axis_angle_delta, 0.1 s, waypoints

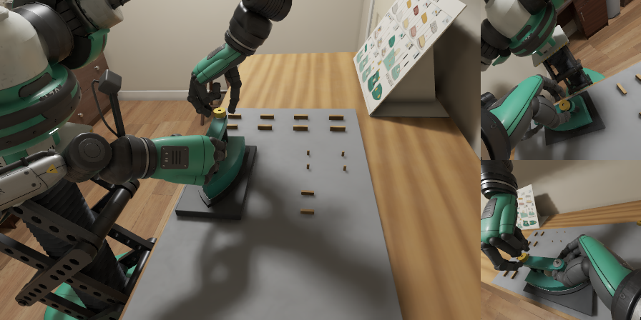R 447 -46 121, 0 82 -58, 100 0 1, 12, tips 15 27 124, 16 64 125, 6 44 70, -10 40 62, -21 39 56. L 446 60 147, 0 1 -100, 99 10 0, 33, tips 15 -23 124, 23 -71 126, 6 -70 125, -10 -41 61, -22 -40 55. Base. Camera 615 -492 442, -19 78 -60, 98 18 -9

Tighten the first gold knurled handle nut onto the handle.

right position: 0.0 0.0 0.2; rotation: 0.28 0.69 0.66 0.2; gripper: 0.0; thumb: 0.2 2.1 -0.7; index: 0.3 -2.0 -0.8; middle: 0.0 0.0 -0.1; ring: 0.0 0.0 -0.2; little: 0.1 0.1 -0.1
left position: 0.0 0.1 0.1; rotation: -0.03 0.01 1.00 17.1; gripper: 3.2; thumb: 0.0 0.0 0.0; index: 0.0 0.0 0.0; middle: 0.1 0.0 0.0; ring: 0.1 0.1 0.4; little: 0.1 0.0 0.2
base: 0.1 -0.1 0.0
